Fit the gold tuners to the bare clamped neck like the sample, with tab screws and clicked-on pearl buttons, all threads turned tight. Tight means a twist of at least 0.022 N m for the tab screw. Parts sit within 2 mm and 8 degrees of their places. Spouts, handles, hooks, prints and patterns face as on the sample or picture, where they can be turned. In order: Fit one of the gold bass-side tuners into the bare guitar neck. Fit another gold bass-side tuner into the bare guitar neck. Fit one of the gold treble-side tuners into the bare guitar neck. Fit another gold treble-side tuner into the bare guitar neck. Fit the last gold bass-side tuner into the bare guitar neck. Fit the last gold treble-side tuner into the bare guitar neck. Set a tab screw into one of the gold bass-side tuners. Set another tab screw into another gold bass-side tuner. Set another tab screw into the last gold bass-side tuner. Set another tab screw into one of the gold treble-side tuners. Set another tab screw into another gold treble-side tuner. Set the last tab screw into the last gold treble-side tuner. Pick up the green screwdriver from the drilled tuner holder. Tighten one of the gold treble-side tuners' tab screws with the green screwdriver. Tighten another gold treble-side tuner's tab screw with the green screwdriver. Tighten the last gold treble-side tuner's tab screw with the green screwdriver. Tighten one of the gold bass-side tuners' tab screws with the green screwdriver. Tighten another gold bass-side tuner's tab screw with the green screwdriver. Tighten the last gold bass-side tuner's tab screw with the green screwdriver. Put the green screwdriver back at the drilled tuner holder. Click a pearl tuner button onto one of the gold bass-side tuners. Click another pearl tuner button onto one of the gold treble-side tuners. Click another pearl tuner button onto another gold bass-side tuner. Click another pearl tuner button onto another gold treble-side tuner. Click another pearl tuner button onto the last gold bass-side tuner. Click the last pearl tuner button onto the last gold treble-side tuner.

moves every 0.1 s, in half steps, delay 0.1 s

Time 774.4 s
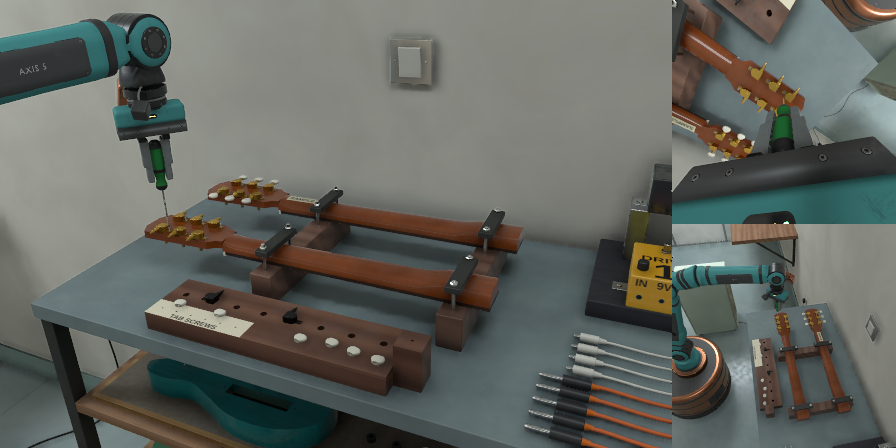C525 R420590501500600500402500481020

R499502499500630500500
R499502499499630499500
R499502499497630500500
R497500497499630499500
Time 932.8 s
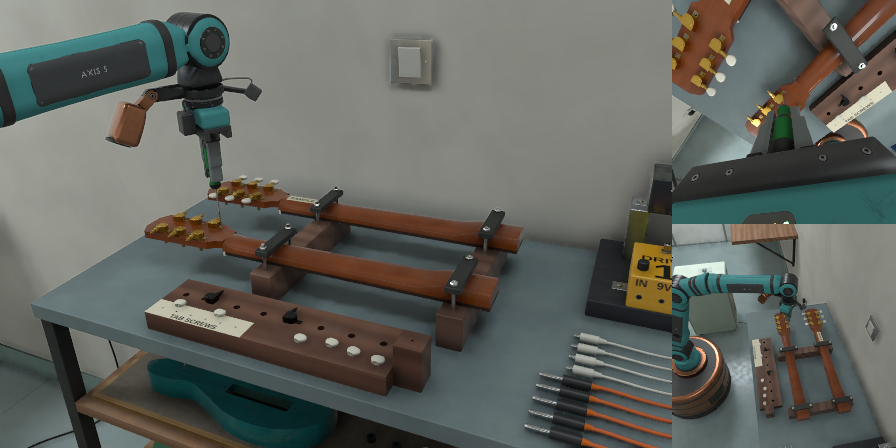C525 R444591502499600501550501413020

R496502501500566500500
R496502501500598500500
R497500500500616500500
R497500500500626500500
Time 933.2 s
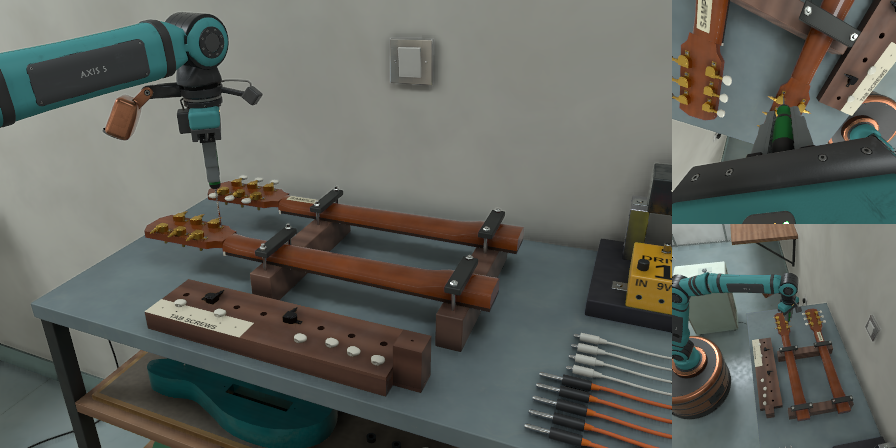C525 R443591503500600500499500400020

R497502500500630500500
R497502500500630500500
R497502500501630499500
R499502499501630499500
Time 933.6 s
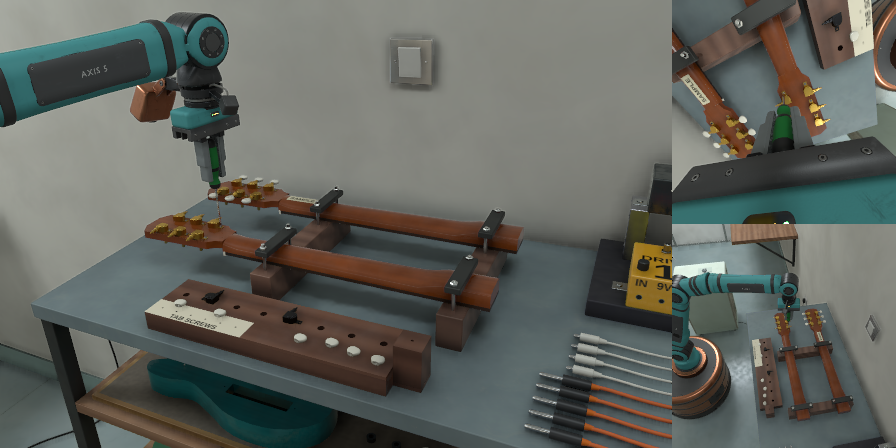C525 R443591503500600500425500433020

R499502499501630499500
R499502499500630500500
R499502499500632500500
R499502499499632499500
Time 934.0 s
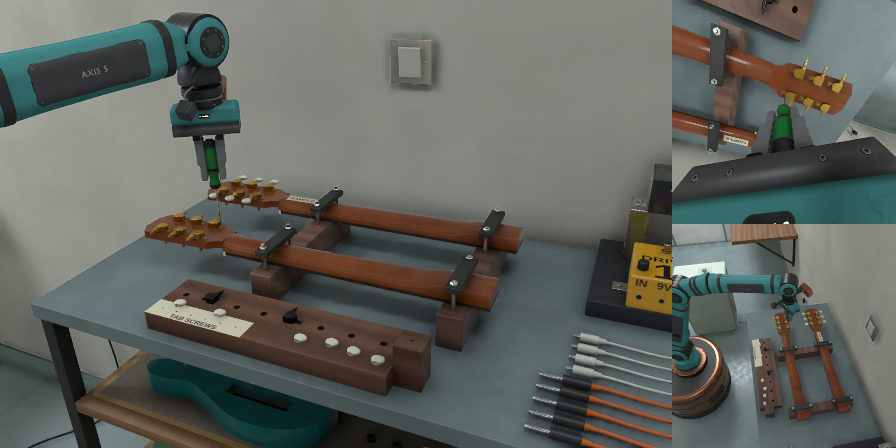C525 R444591503500600500401500510020

R499502499499630499500
R497502500499630499500
R496502498499630499500
R496502498499630499500
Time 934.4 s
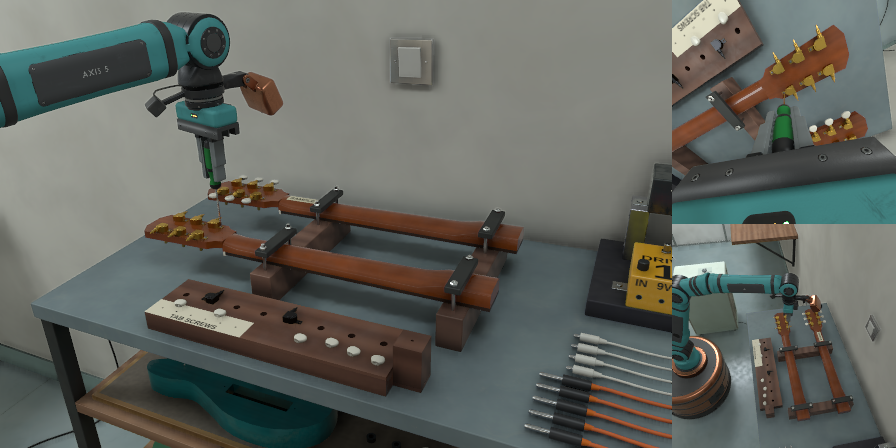C525 R444591503500600500441500581020

R497502497499630499500
R499502499499630501500
R499502499499632501500
R496502498499632501500
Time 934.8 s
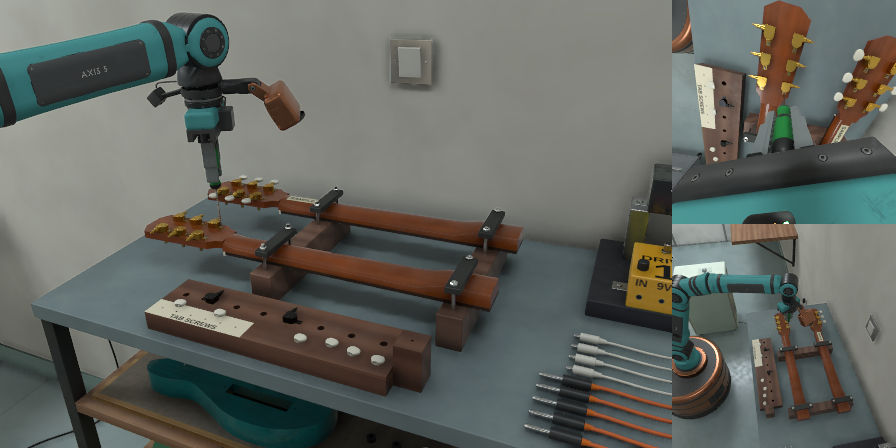C525 R444591503500600500520500598020

R496500498497630500500
R496500498497630500500
R497500500499630501500
R496502498499630501500
